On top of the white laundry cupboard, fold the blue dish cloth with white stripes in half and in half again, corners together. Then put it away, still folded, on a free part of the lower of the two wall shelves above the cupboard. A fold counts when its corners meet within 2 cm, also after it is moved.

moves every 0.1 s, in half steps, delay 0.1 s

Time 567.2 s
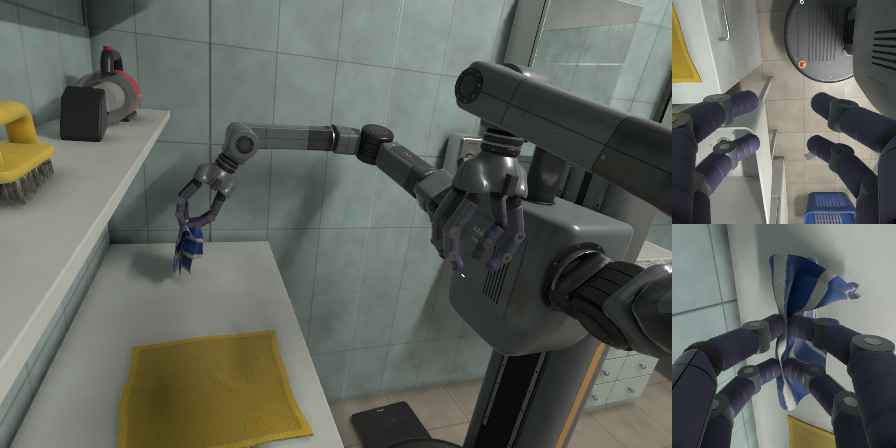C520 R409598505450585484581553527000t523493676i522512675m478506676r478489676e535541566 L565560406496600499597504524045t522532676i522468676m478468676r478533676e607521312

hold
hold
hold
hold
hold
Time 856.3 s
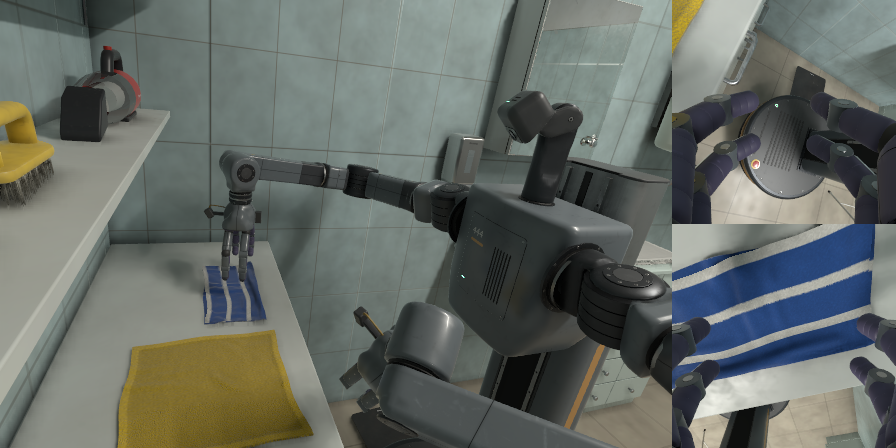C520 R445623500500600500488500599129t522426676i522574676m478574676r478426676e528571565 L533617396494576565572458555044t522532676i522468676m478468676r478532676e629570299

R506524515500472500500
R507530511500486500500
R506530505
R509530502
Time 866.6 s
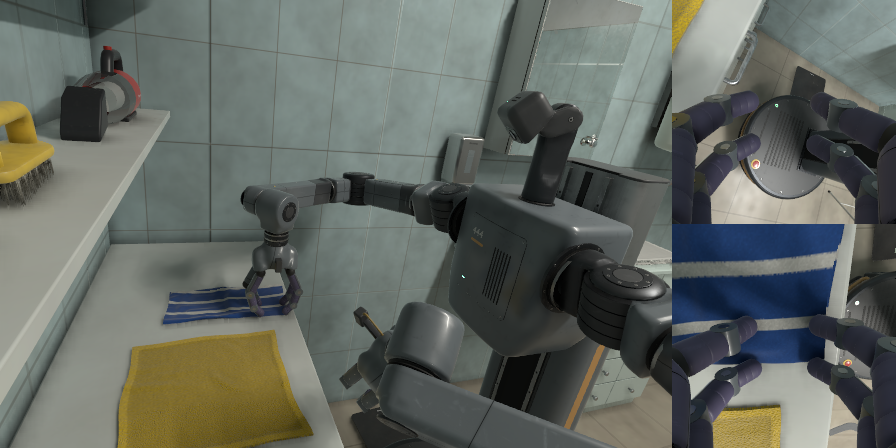C520 R475636471500600500595500532045t522468676i522532676m478532676r478468676e526577563 L533617395494576565572458555044t522532676i522468676m478468676r478532676e629570299

hold
hold
hold
R500506500i500501501m500501500
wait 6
R500482500i500502501
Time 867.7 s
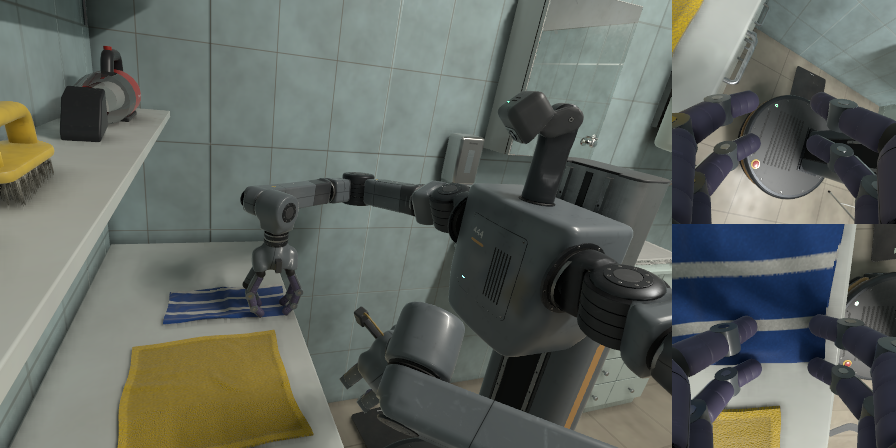C520 R475636471500600500595500532045t522468676i522532676m478532676r478468676e526577563 L533617396494576565572458555044t522532676i522468676m478468676r478532676e629570299

R495460503
R474448515i500501500
R453444526i500499499
R434446536
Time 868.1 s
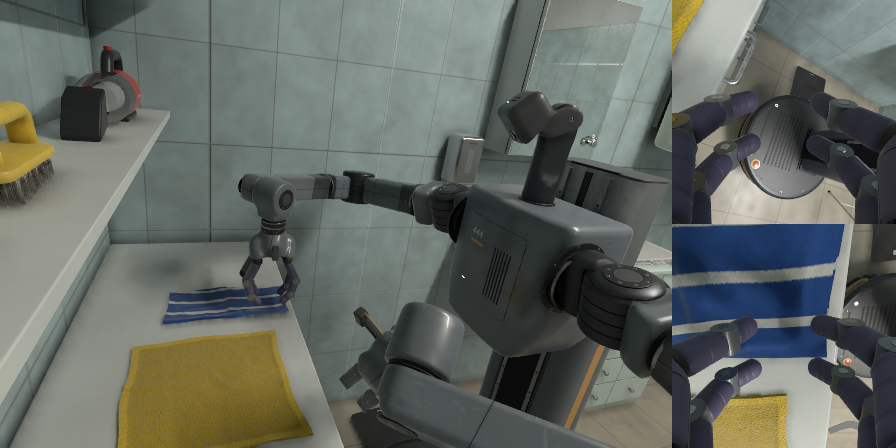C520 R471628473500600500595500532046t522468676i522533676m478532676r478468676e526576563 L533617395494576565572458555044t522532676i522468676m478468676r478532676e629570299

R420448543i500499500
R418450546
R419448545
R420448543
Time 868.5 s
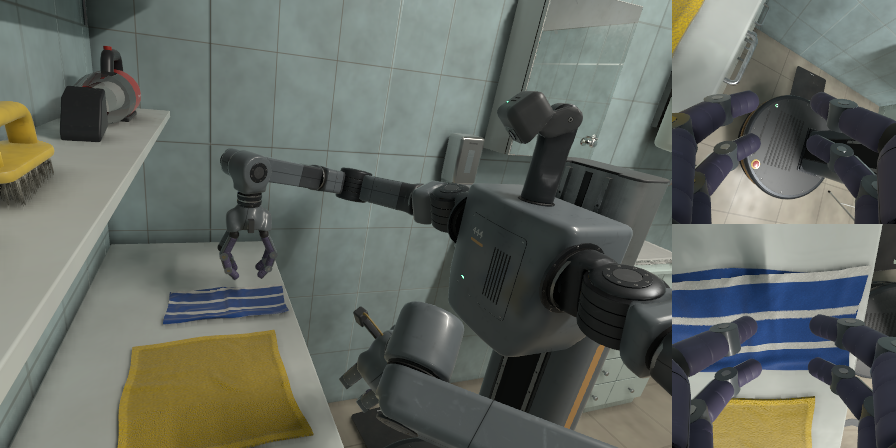C520 R453616482501600499595499532045t522468676i522532676m478532676r478468676e523574560 L533617396494576565572458555044t522532676i522468676m478468676r478532676e629570299

R424452541
R454470527
hold
R500500500
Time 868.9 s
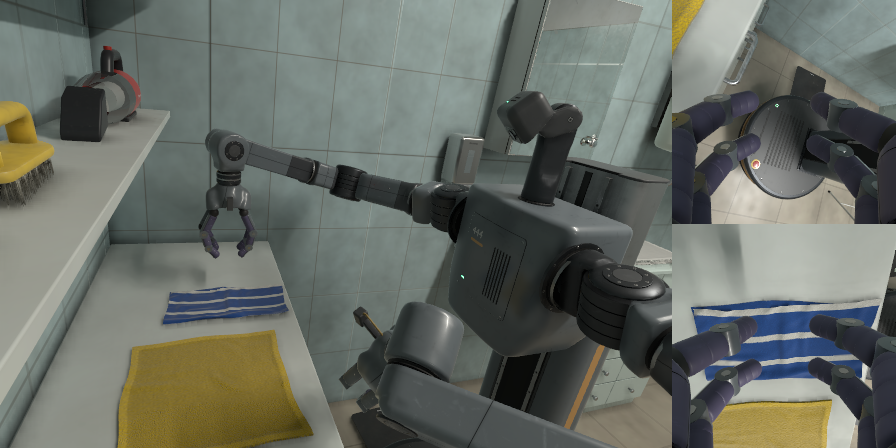C520 R441608489501600499595499532045t522468676i522532676m478532676r478468676e518572555 L533617396494576565572458555044t522532676i522468676m478468676r478532676e629570299

hold
L495500503499500502500
R502506501 L468500523492504501500
R502510504 L440498544483510502500e381510503
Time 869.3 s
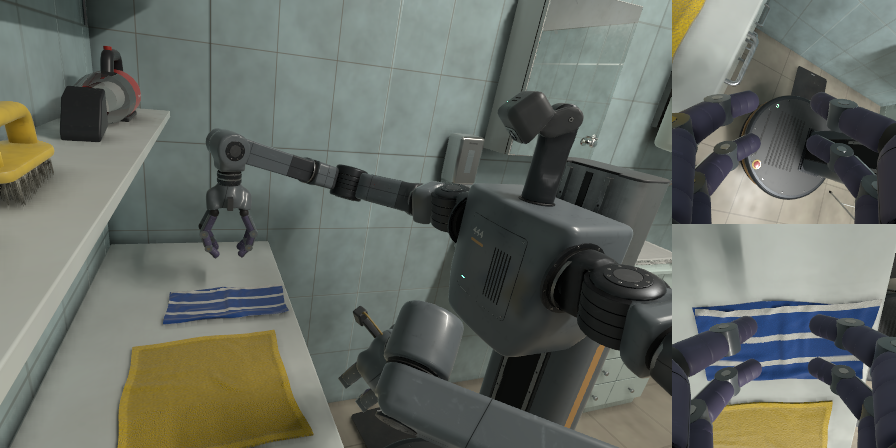C520 R441608489500600500595500532045t522468676i522532676m478532676r478468676e518572555 L532617396494577564573459555044t522532676i522468676m478468676r478532676e628570299

R498512506 L423500556479512503500e356504514
R496512507 L420500559479512503500e357494525
R502510507 L423500558479512503500
R503508505 L420498559478512505500
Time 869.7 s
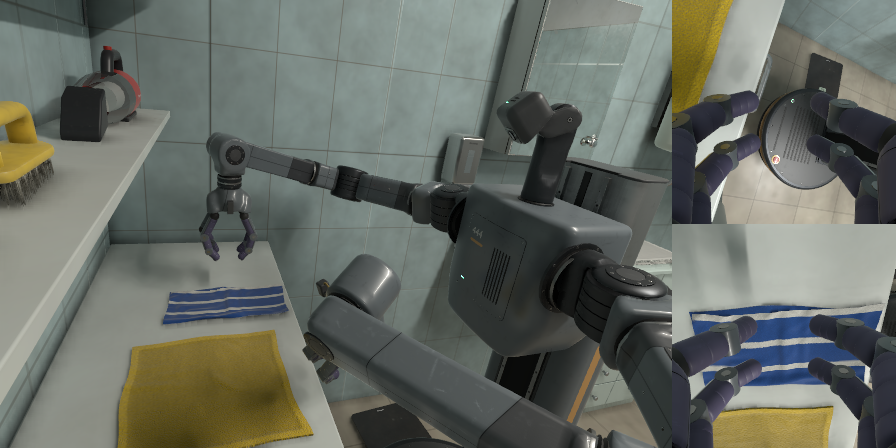C520 R441611490500600500595500532045t522468676i522532676m478532676r478468676e519572556 L516617408499585552578468553044t522532676i522468676m478468676r478532676e599571302

R502510504502500501500 L418498562478514505500
R501512506 L415500565478514505500
R499512507 L412500565478514505500
R502512507 L412500565476514506500
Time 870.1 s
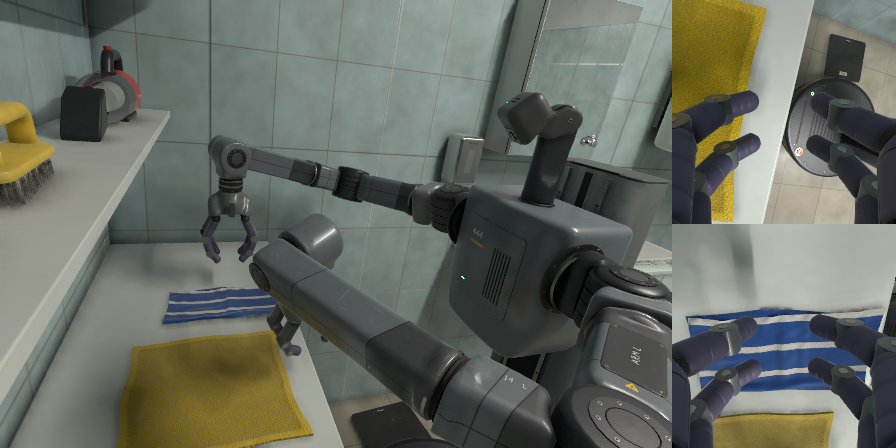C520 R441613491499600501595500532045t522468676i522532676m478532676r478468676e520573557 L497618421502593537585479549044t522532676i522468676m478468676r478532676e570568316

R502512507 L412500565476514506500
R502512507 L412500565476512506500e415464612
R501512506 L412500565476512506500e425460622
R502512504 L415502565476514506500
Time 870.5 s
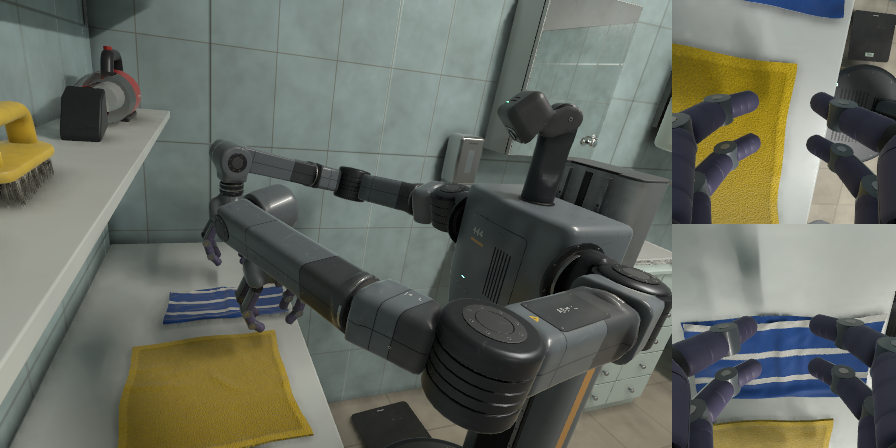C520 R441615493500600501595500531045t522468676i522532676m478532676r478468676e521573558 L477618435502598520590489542044t522532676i522468676m478468676r478532676e548561339

R502514504 L418504562478514505500
R499516504 L422508557481512505500
R497522503 L431516552482510506500
R496530499 L448528540489506507500
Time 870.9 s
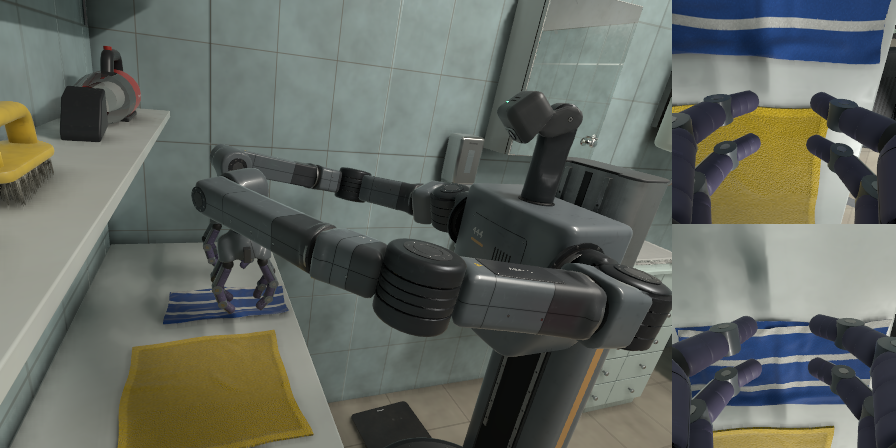C520 R441619494500600501595500532045t522468676i522532676m478532676r478468676e522574559 L460619448502600503594497534044t522532676i522468676m478468676r478532676e536556369

R494536495 L469538529
R494542492 L478544518500500503500
R494540492 L482542516
R495524496 L490526512
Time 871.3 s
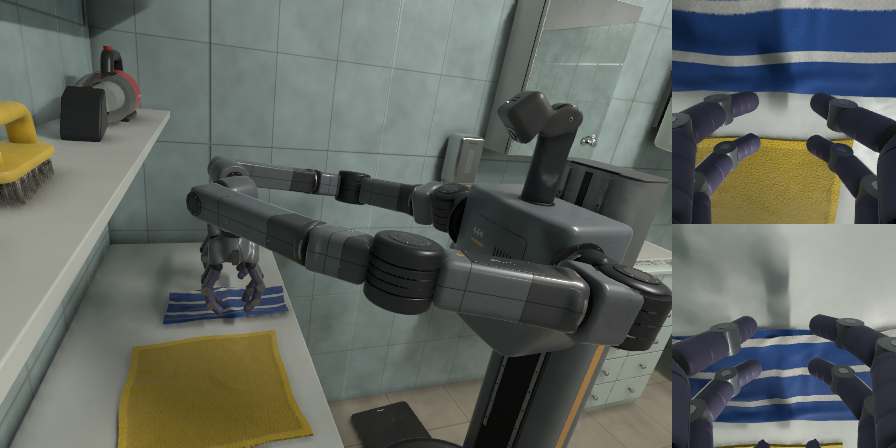C520 R440628493500600501595500532045t522468676i522532676m478532676r478468676e522576559 L453627454500600500595500532044t522532676i522468676m478468676r478532676e534560385

hold
hold
hold
L500500497
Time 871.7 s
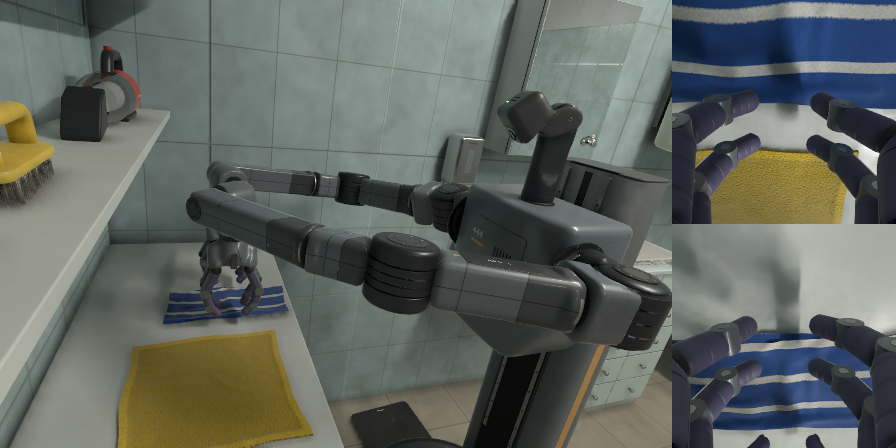C520 R439630493500600501595500532045t522468676i522532676m478532676r478468676e521577558 L452629455500600500595500532044t522532676i522468676m478468676r478532676e534561388

hold
hold
L498500499
L498500499
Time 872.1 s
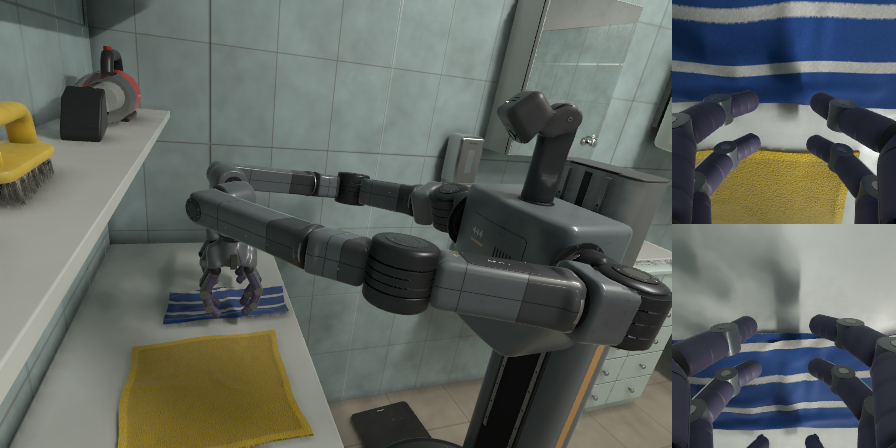C520 R439630493500600501595500532045t522468676i522532676m478532676r478468676e521577559 L452630455500600500595500532044t522532676i522468676m478468676r478532676e534561387

hold
hold
R500510500 L502510501
R500520500 L503520500500502500500
R501524498 L501524498
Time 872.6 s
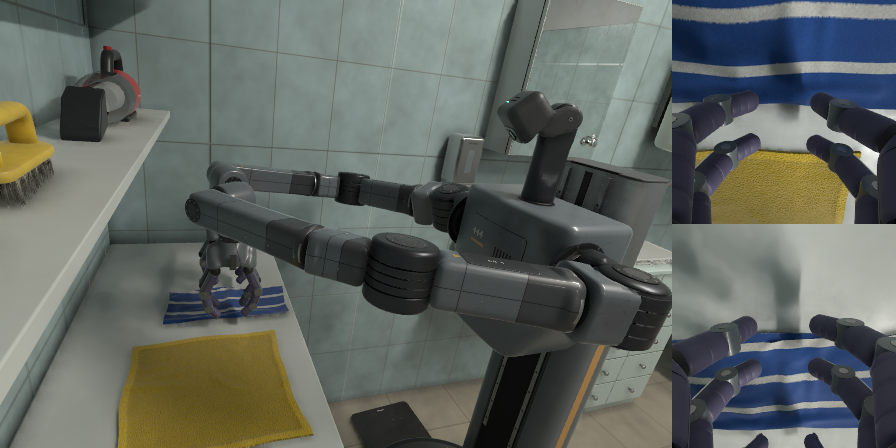C520 R439630493499600501595500532045t522468676i522532676m478532676r478468676e522577559 L452630455500600500595500532044t522532676i522468676m478468676r478532676e534562388

R501522498 L500522500
R500522500 L502522501
R500520500498498499500 L503520500
R501512498 L501512498
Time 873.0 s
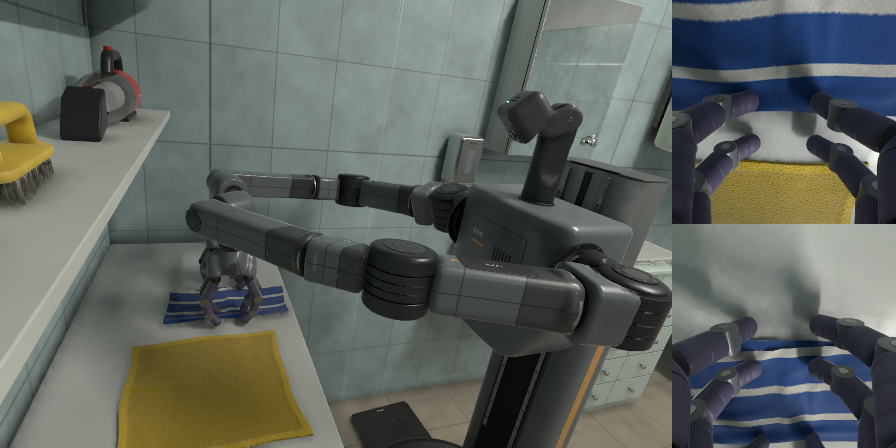C520 R439635493500600501595500532045t522468676i522532676m478532676r478468676e522578559 L452635455500600500595500531044t522532676i522468676m478468676r478532676e534564388

R501506498500500500500
R500506500m500500501 L498506499498500499500t500501500
Li500500501
Li500499501
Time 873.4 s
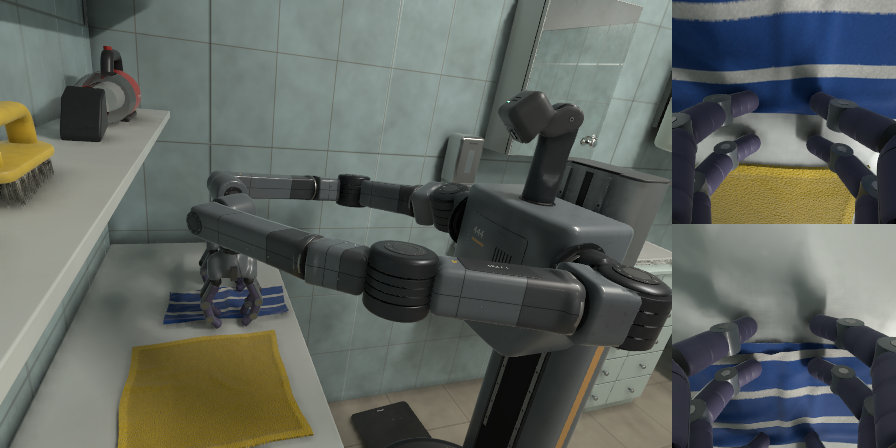C520 R439636493500600500595500532045t522468676i522532676m478532675r478468676e522578559 L452637455500600500595500531044t522532676i522468675m478468676r478532676e533565388

Rt500504500i500495500m500497501r500503501 Lt500497501i500503501m500505500r500496500
Rt500505500m500496500r500504500 Lt500496500i500504500r500495500
R500506500t500505500i500495500m500495500r500505500 L501508498t500495500i500505500m500506500r500495500
Rt500505500i500495500m500495500r500505500 Lt500495500i500505500m500506500r500495500
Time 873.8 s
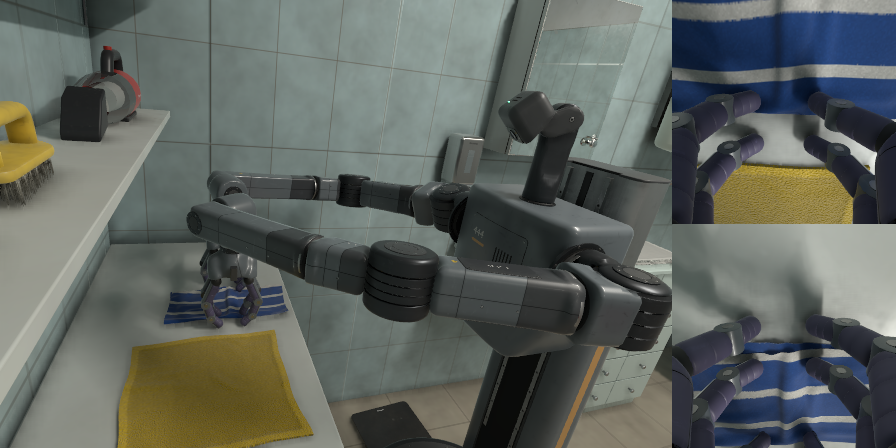C520 R439636493500600500595500532037t522472676i522528676m478530676r478470676e522578559 L452637455500600500595500531040t522529676i522470676m478472676r478528676e534565388

Rt500505500i500495500m500495500r500505500 L498508499t500495500i500505500m500506500r500495500
Rt500505500i500495500m500496500r500505500 Lt500495500i500504500m500506500r500495500
Rt500505500i500495500m500496500r500505500 Lt500495500i500504500m500506500r500495500
Rt500505500i500495500m500496500r500504500 Lt500496500i500504500m500506500r500495500
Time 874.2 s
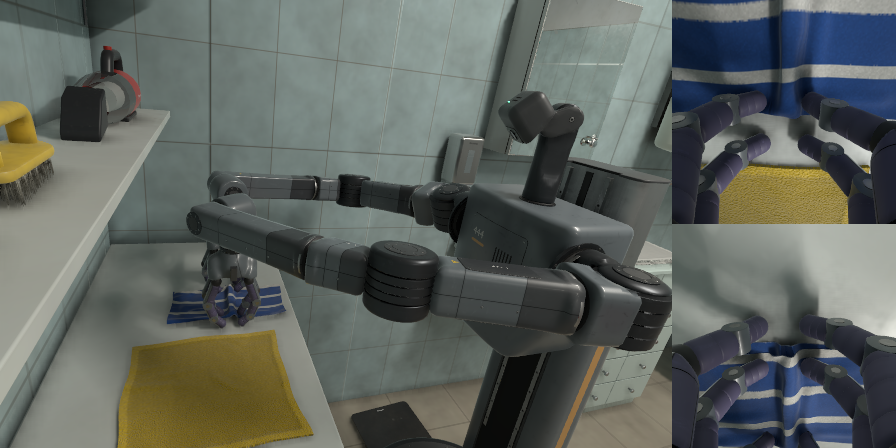C520 R440636493500600500595500532025t522478676i522522676m478525675r478476676e522578559 L452637455500600500595500531029t522523676i522475675m478479676r478523676e533565388

Rt500505500i500495499m500496500r500504500 Lt500496500i500504500m500506500r500495500
Rt500505501i500495500m500496501r500504501 Lt500496501i500504501m500506500r500495500
Rt500505500i500495500m500497501r500504501 Lt500496501i500504501m500506500r500495500
Rt500505500i500496500m500496500r500504500 L498510499t500496500i500504500m500506500r500495500
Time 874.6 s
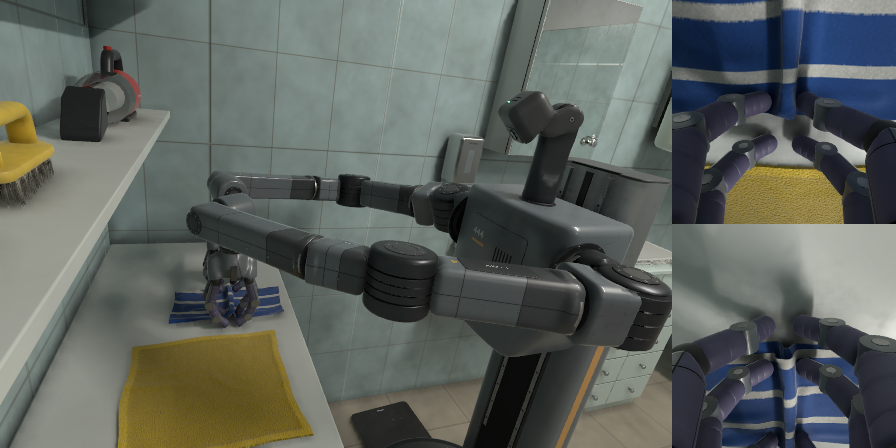C520 R440636493500600500595500532013t522485676i522517676m478520676r478480676e522578559 L452637455500600500595500531019t522518676i522480676m478486676r478517676e534565388

Rt500506500i500495500m500495500r500505500 L498510499t500495500i500505500m500506500r500495500
Rt500505500i500495500m500495500r500505500 Lt500495500i500505500m500506500r500495500
Rt500505500i500495500m500496500r500505500 Lt500496500i500504500m500506500r500495500
Rt500506500i500495500m500496500r500505500 L500508497t500496500i500505500m500506500r500495500
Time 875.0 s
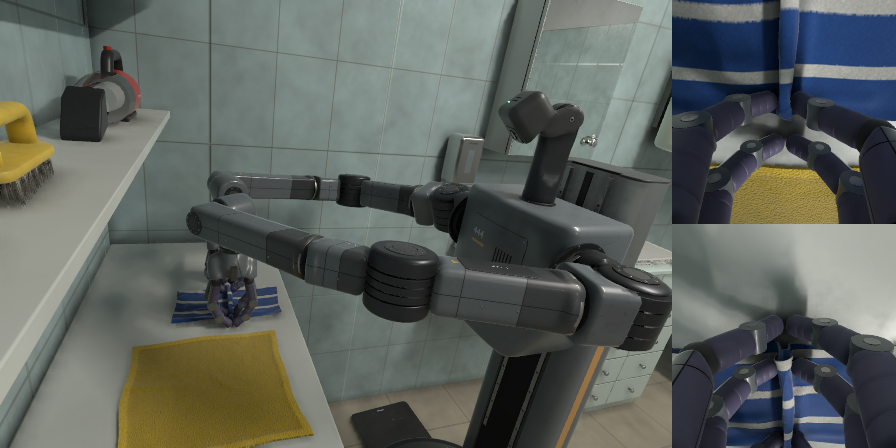C520 R440636493500600500595500532000t522491676i522511676m478515676r478486676e522578559 L452637456500600500595500531008t522512676i522485676m478493676r478511676e534565388

Rt500505500i500495500m500496500r500505500 Lt500496500i500504500m500505499r500494499
Rt500505499i500494499m500496500r500505500 Lt500496500i500505500m500505499r500493499
Ri500493499m500495500r500506500 L498508499t500495500i500505500r500493499
Ri500492499m500494500r500506500 L498508499t500495500i500506500r500492499
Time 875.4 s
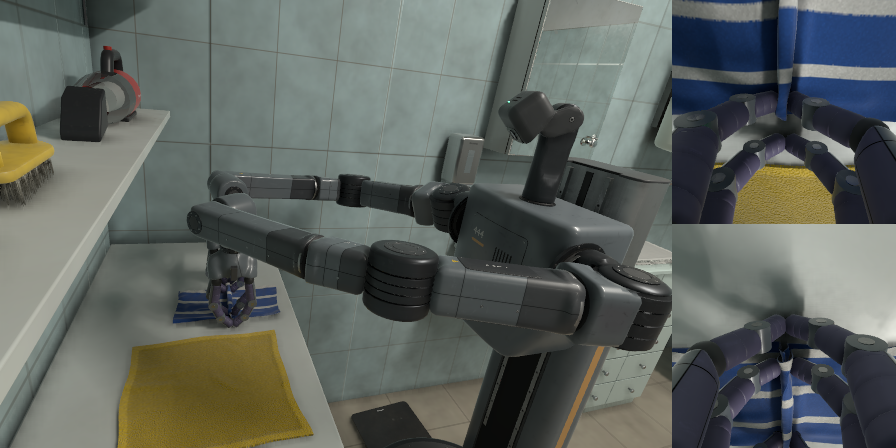C520 R440636493500600500595500532000t522494677i522510677m478513676r478489676e522578559 L452636455500600500595500531002t522509676i522488676m478494677r478509677e533565388

R497506500m500494500r500506500 Lt500494498i500508497m500510496r500490496
R497506500m500493499r500507499 L498508499t500484492i500523489m500525487r500476487
Rt500508497i500488495m500491496r500510496 Lt500475486i500535480m500537477r500464478
Rt500518491i500475486m500477488r500523488 Lt500473485i500538478m500540475r500461476
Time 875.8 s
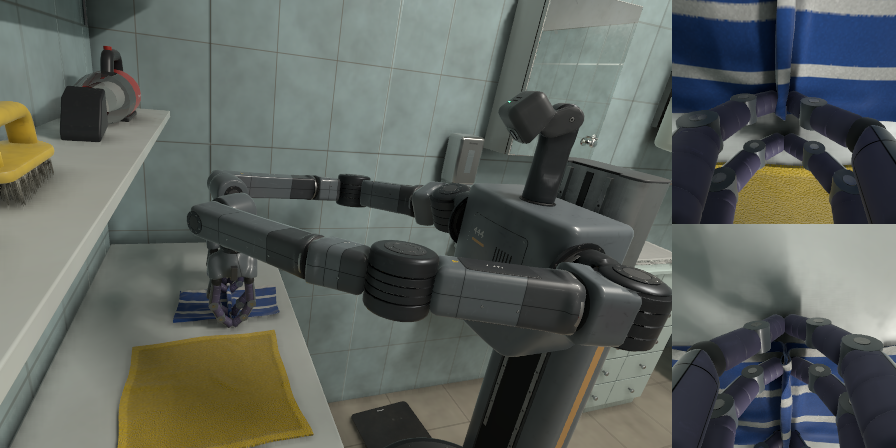C520 R439636493500600500595500532000t522493677i522508678m478512678r478491678e522578559 L452636455500600500595500531000t522508676i522488677m478494677r478507677e534565388

R500506500t500526485i500463477m500465480r500535479 Lt500474485i500538478m500539475r500462476
Rt500529483i500460474m500461477r500538476
Rt500528484i500461475m500462477
L498508499
hold
Rr500537477
hold
hold
hold
hold
hold
hold
hold
hold
hold
hold
L498506499
hold
L498508499
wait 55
R499488502 L500490497
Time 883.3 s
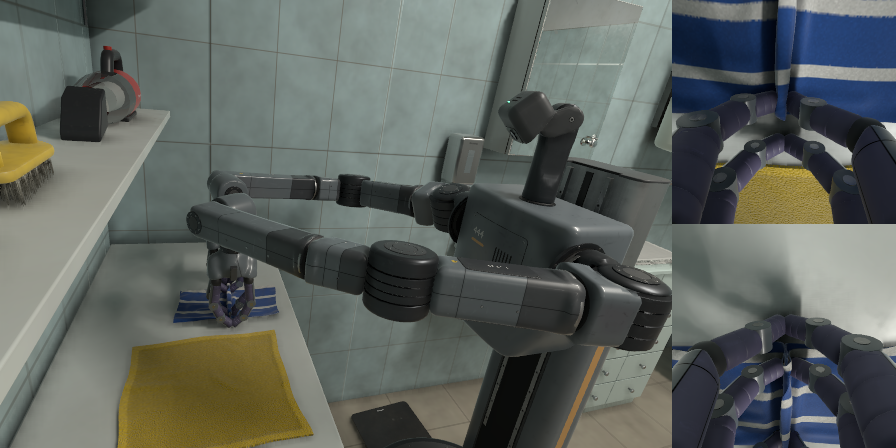C520 R440636493500600500595500532000t522495677i522507677m478511677r478492677e522578559 L452636455500600500595500531000t522507676i522488676m478495677r478507677e534565388

R499470502 L498470499
R500456500 L498456499
R503450500 L501450498
R500442500500500503500 L500442497499500502500
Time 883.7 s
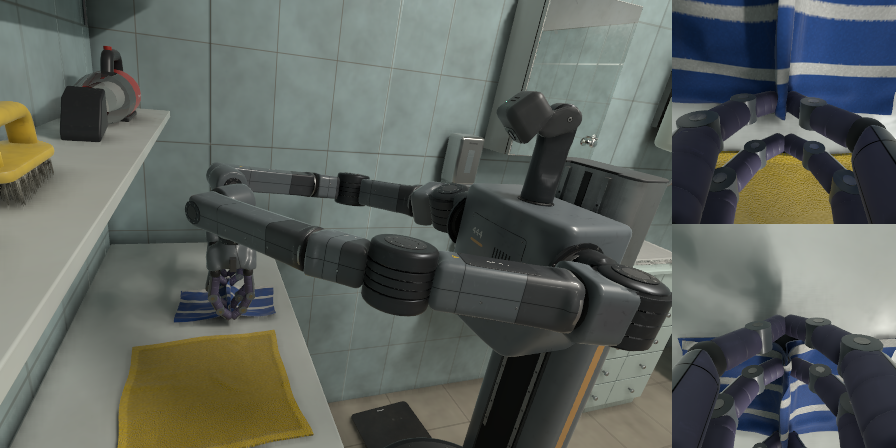C520 R439629493500600500595500532000t522495677i522507677m478511677r478492677e522577559 L452630455500600500595500531000t522507676i522488676m478495677r478507677e534562388

R496438499 L497438497497500503500
R496434499499502504500 L496434499497500503500
R496434499499500504500 L496434499499500504500
R494434498498500506500 L494434498498500506500
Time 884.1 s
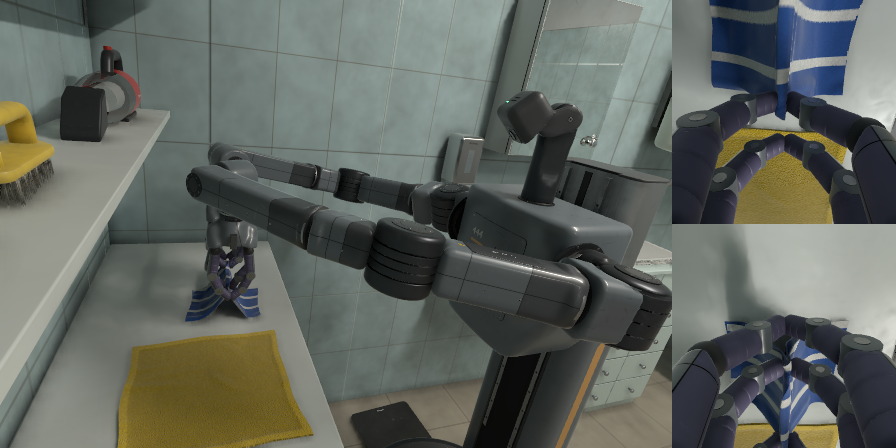C520 R438615492497600499595503532000t522495677i522507677m478511677r478492677e521574558 L451616455498600499595503531000t522507676i522488676m478495677r478507677e534556389

R489436494496500507500 L491436495498500509500
R479440493494500511500 L479442493498498512500
R468448492493500515500 L468448489499498517500
R457460486491500521500 L457460486496500523500
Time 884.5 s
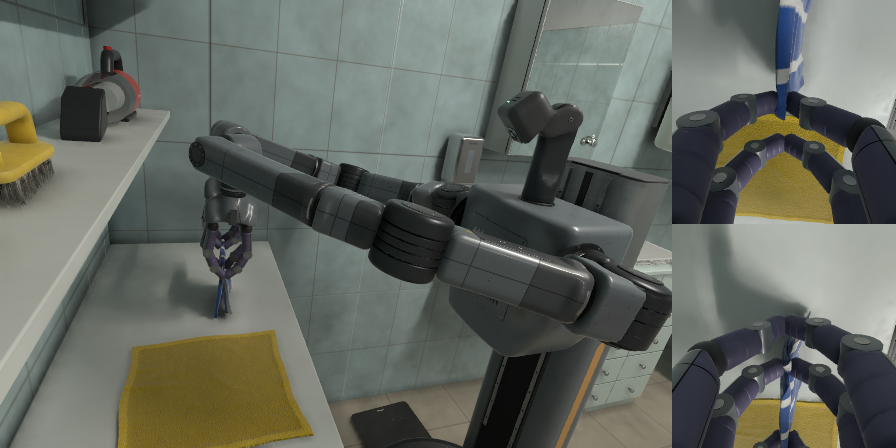C520 R435602491490599495594511531000t522495677i522507677m478511677r478492677e519571557 L447602454490599497594510532000t522507676i522488676m478495677r478507677e535549389

R450472482489500522500m500462478 L450472482495500525500
R444486483491500524500 L444486480494500523500
R440502482491502524500 L441500480494500523500
R440510482492502522500 L440508482494500523500
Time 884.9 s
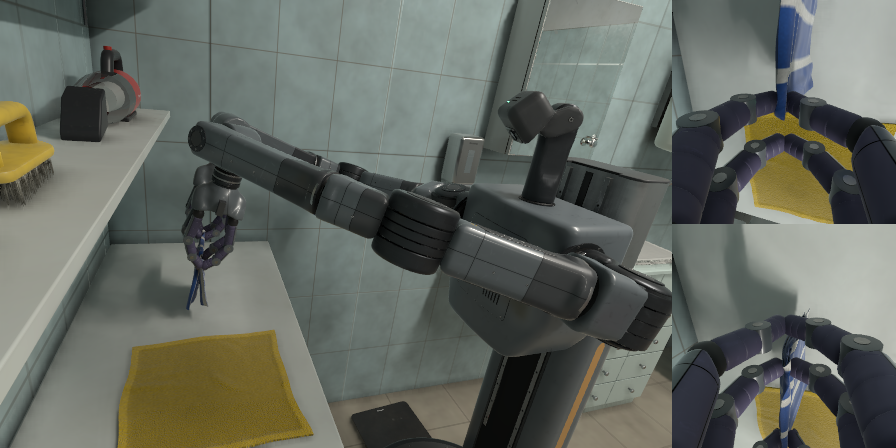C520 R424596488476596489592526530000t522495677i522507677m478511676r478492677e518571556 L437597450475597494591526531000t522507676i522488677m478495677r478507677e536545389

R444508483492500522500 L444510483492500522500
R466504488496500515500 L468506489494500513500
L490502497
L500500500500500503500
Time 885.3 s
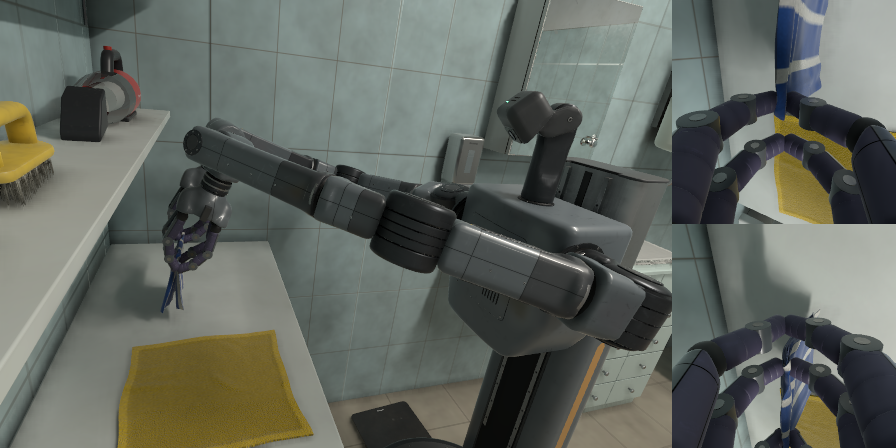C520 R413598484463592485587540528000t522495677i522507677m478511676r478492677e517572554 L425598447462592489587540530000t522507676i522488677m478495677r478507677e536546391

L503500500
hold
hold
hold
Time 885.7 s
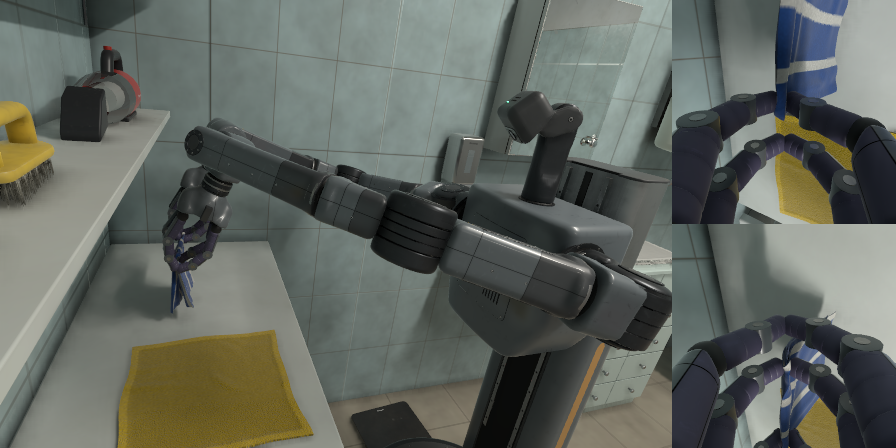C520 R413598484463591485587540528000t522495677i522507677m478511676r478492677e517572555 L425598446461591489586541530000t522507676i522488677m478495677r478507677e536545390

R500500500
hold
hold
hold
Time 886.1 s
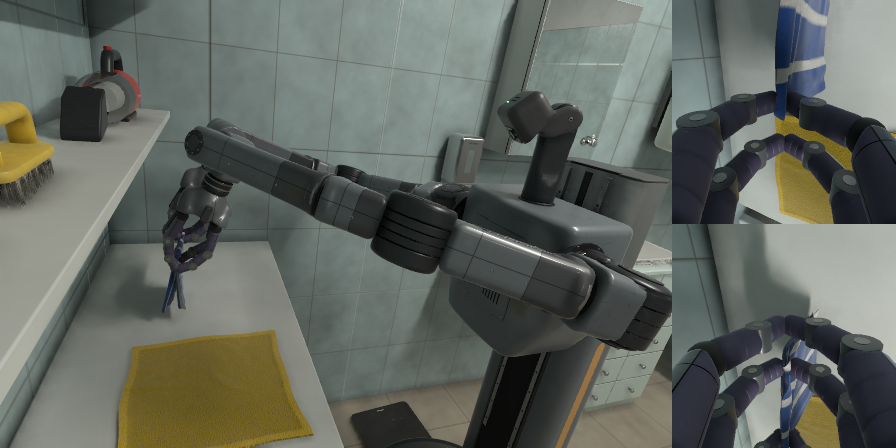C520 R413598484463591485587540528000t522495677i522507677m478511676r478492677e517572555 L425598447461591489586541530000t522507676i522488677m478495677r478507677e536545390

hold
hold
hold
hold
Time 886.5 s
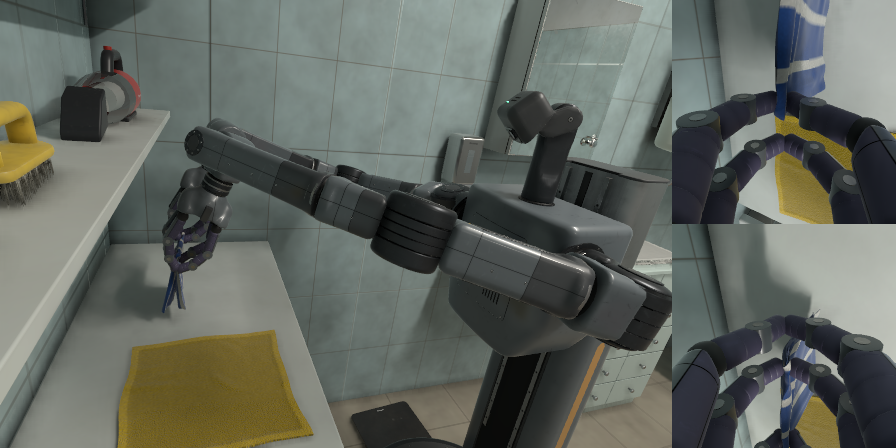C520 R413598484463591485587540528000t522495677i522507677m478511676r478492677e517572555 L425598447461591489586541530000t522507676i522488677m478495677r478507677e536545390

hold
hold
hold
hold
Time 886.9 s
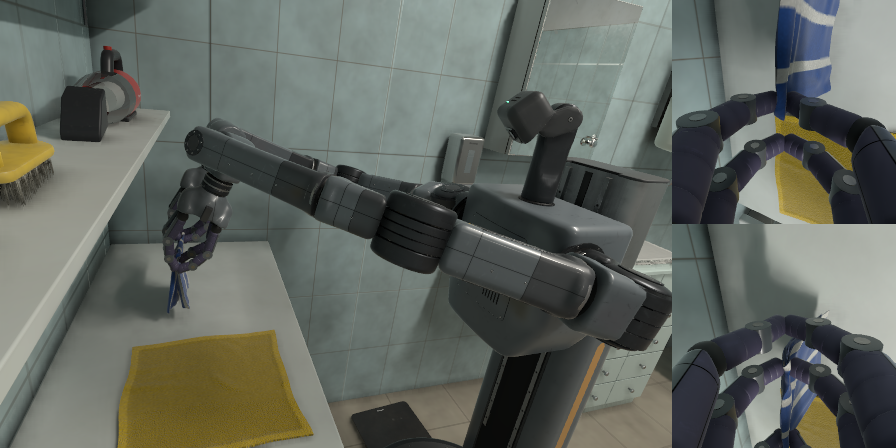C520 R413598484463591485587540528000t522495677i522507677m478511676r478492677e517572554 L425598447461591489586541530000t522507676i522488677m478495677r478507677e536545390

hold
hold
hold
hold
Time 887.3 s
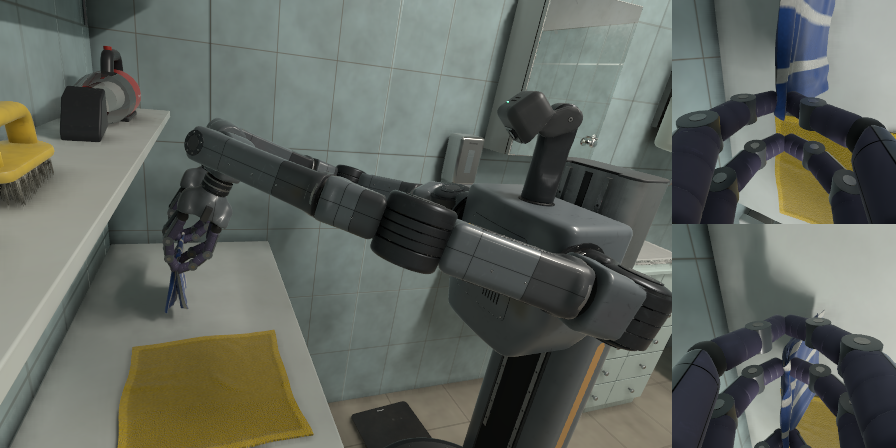C520 R413598484463591485587540528000t522495677i522507677m478511676r478492677e517572555 L425598447461591489586541530000t522507676i522488677m478495677r478507677e536545390

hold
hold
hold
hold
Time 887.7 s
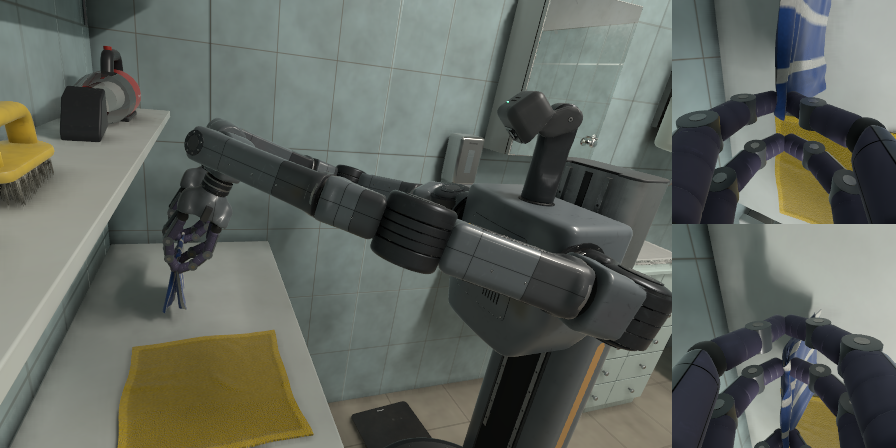C520 R413598484463591485587540528000t522495677i522507677m478511676r478492677e517572555 L425598447461591489586541530000t522507676i522488677m478495677r478507677e536545390

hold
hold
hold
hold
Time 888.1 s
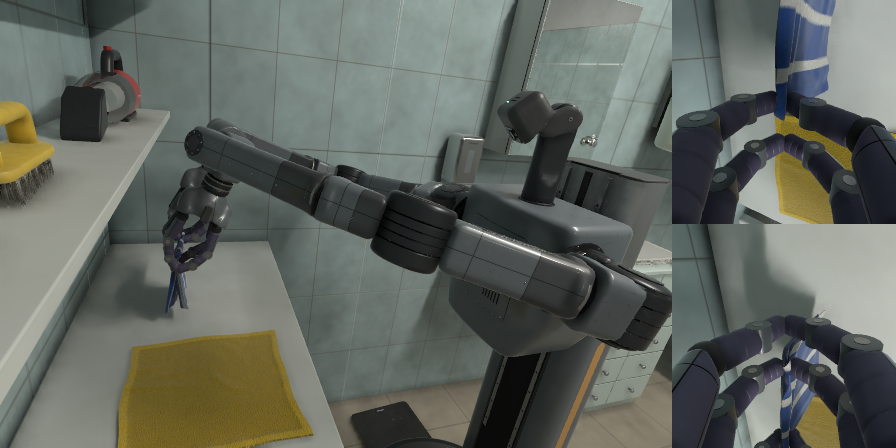C520 R413598484463591485587540528000t522495677i522507677m478511676r478492677e517572555 L425598447461591489586541530000t522507676i522488677m478495677r478507677e536545390

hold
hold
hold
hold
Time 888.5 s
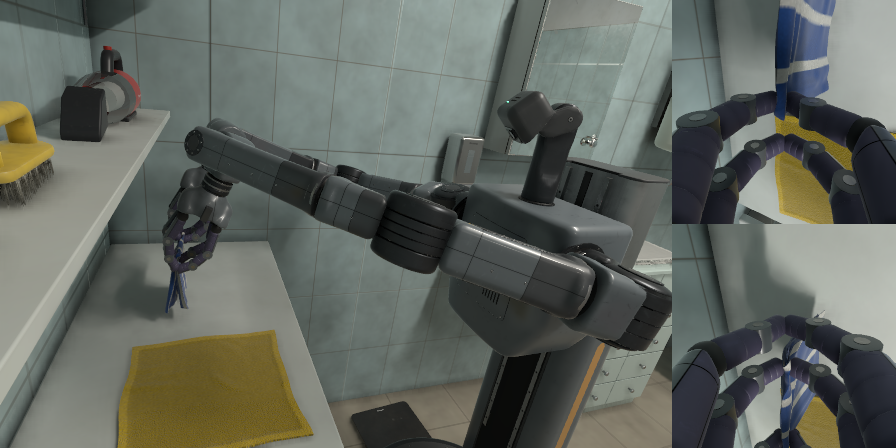C520 R413598484463591485587540528000t522495677i522507677m478511676r478492677e517572555 L425598447461591489586541530000t522507676i522488677m478495677r478507677e536545390

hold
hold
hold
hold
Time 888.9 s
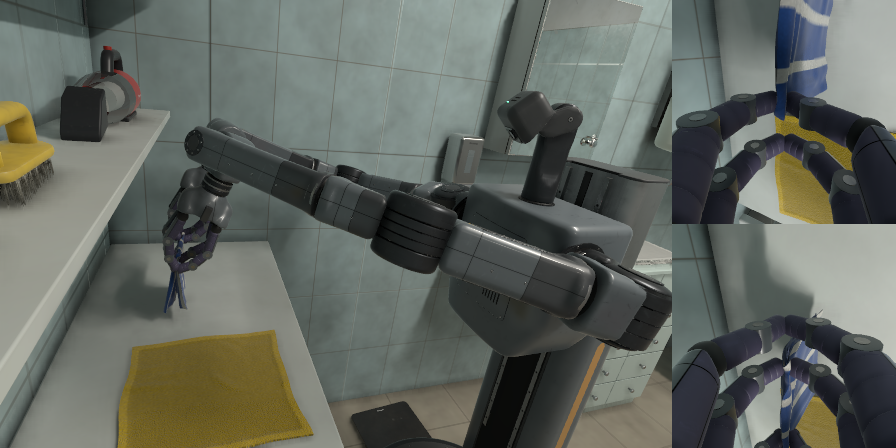C520 R413598484463591485587540528000t522495677i522507677m478511676r478492677e517572555 L425598447461591489586541530000t522507676i522488677m478495677r478507677e536545390

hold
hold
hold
R510520500495502512500 L508518499497498510500
R522542502492502522500 L523538501493498521500
